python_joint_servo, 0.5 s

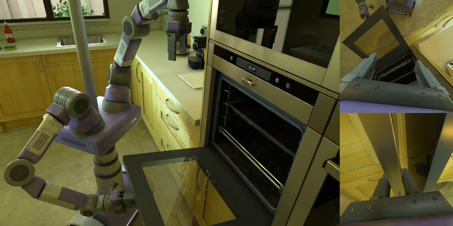R joints 99 96 40 104 -126 -46 83, 398 -254 768, 89 42 14, -11 -11 99, 33. L joints -48 39 -31 38 0 115 22, 430 14 1311, 0 0 -100, 0 100 0, 94. Torso joints 224. Camera 763 -807 1560, -35 79 -50, 91 41 1
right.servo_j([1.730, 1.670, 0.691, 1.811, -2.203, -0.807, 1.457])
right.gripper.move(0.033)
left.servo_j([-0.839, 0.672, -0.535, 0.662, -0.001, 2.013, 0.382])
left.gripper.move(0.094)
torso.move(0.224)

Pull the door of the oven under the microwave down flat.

right.servo_j([1.662, 1.785, 0.636, 1.575, -2.263, -0.919, 1.514])
right.gripper.move(0.000)
left.servo_j([-0.842, 0.669, -0.535, 0.672, -0.002, 2.006, 0.383])
torso.move(0.225)
